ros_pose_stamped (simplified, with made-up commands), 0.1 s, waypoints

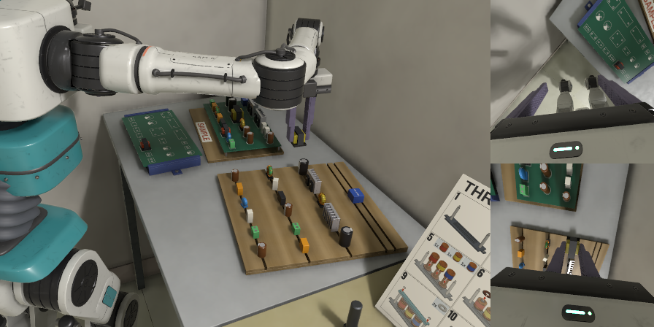R 376 -571 110, 0 -1 -100, 47 -88 1, 31. L 345 22 176, 0 1 -100, 0 -100 -1, 128. Base. Camera -607 -643 643, 82 17 -54, 23 -97 3
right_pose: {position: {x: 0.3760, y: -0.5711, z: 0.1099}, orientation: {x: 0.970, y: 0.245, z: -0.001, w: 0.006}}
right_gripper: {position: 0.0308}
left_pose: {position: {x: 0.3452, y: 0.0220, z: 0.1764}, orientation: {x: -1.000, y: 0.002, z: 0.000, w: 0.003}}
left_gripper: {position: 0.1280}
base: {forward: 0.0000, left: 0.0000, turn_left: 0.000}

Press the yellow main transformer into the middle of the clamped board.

right_pose: {position: {x: 0.3942, y: -0.4471, z: 0.1093}, orientation: {x: 0.975, y: 0.224, z: -0.001, w: -0.001}}
right_gripper: {position: 0.0001}
left_pose: {position: {x: 0.3455, y: 0.0219, z: 0.1764}, orientation: {x: -1.000, y: 0.000, z: -0.001, w: 0.000}}
base: {forward: 0.0000, left: 0.0000, turn_left: 0.001}
